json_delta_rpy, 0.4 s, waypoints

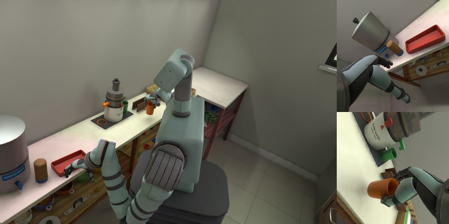R 243 -575 111, -12 -36 -92, 95 -32 0, 47, tips 13 9 104, 18 69 105, 3 69 105. L 379 141 125, 0 0 -100, -100 0 0, 81, tips 13 10 103, 18 -89 104, 3 -89 105. Base. Camera 75 776 883, 3 -86 -50, -97 -14 19

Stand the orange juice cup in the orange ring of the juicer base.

{"right": {"position": {"x": 80.3, "y": 123.2, "z": -16.3}, "rotation": {"roll": 0.4, "pitch": 0.1, "yaw": 6.1}, "grip": 0.40, "thumb": {"thumb_x": 0.8, "thumb_y": 10.9, "thumb_z": -0.9}, "index": {"index_x": -0.2, "index_y": -7.6, "index_z": -0.9}, "middle": {"middle_x": 0.2, "middle_y": -3.6, "middle_z": -0.6}}, "left": {"position": {"x": 0.4, "y": -0.2, "z": 0.0}}, "base": {"forward": 0.0, "left": -0.1, "turn_left": 0.0}}
